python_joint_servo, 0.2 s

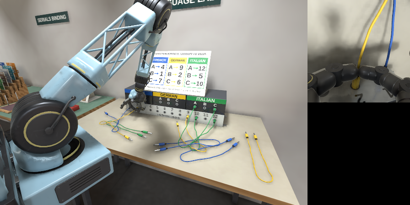R joints 6 50 42 105 -27 27 -69, 651 376 41, 0 36 -93, -40 86 33, 0, tips 0 -13 159, 30 95 176, 0 9 161, -30 95 176. Torso joints 477. Base. Camera 5 -466 501, 66 66 -36, 70 -72 -2
arm.servo_j([0.104, 0.880, 0.739, 1.834, -0.463, 0.474, -1.196])
arm.gripper.move(0.000)
arm.move_thumb(0.000, -0.013, 0.159)
arm.move_index(0.030, 0.095, 0.176)
arm.move_middle(0.000, 0.009, 0.161)
arm.move_ring(-0.030, 0.095, 0.176)
torso.move(0.477)
base.move(0.000, 0.000, 0.000)

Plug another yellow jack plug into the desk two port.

arm.servo_j([0.104, 0.877, 0.738, 1.838, -0.463, 0.471, -1.194])
arm.move_thumb(0.000, -0.008, 0.154)
arm.move_index(0.030, 0.109, 0.168)
arm.move_middle(0.000, 0.000, 0.154)
arm.move_ring(-0.030, 0.108, 0.169)
